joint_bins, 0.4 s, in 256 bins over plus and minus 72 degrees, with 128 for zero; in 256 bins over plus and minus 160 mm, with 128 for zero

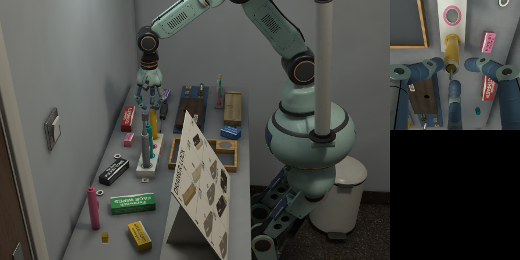R joints -10 27 93 -1 53 41, 510 93 178, 0 1 -100, 87 -50 0, 33, tips 0 -26 146, 21 12 146, -21 12 146. Torso joints 288. Base. Camera 226 1716 1099, 6 -84 -53, -100 -8 0

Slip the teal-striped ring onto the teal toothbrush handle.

128 126 127 128 131 128 68 128 128 128 128 128 128 128 128 128 128 128 128 128
